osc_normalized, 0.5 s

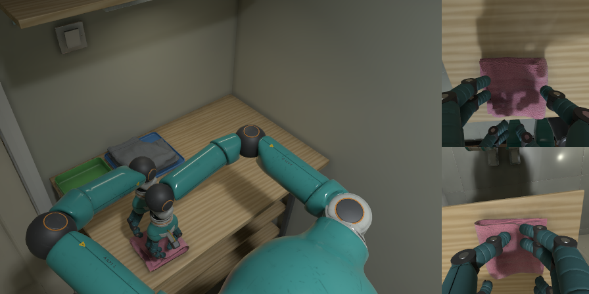R 403 92 871, 1 -1 -100, 1 100 -1, 12, tips 0 -15 146, 12 14 146, -12 14 147. L 494 83 878, -4 0 -100, -7 -100 1, 70, tips 0 44 146, 12 -43 147, -12 -43 147. Base. Camera -142 356 1820, 57 -47 -67, -61 -79 4

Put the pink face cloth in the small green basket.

[-0.022, -0.063, 0.043, 0.001, -0.001, 0.028, 0.81, 0.000, 0.000, 0.000, 0.000, 0.000, 0.000, 0.000, 0.000, 0.000, 0.000, 0.000, 0.000, 0.000, 0.000, 0.000, -0.38, 0.000, 0.051, 0.000, 0.000, -0.061, 0.001, 0.000, -0.055, -0.004, 0.000, 0.000, 0.000]
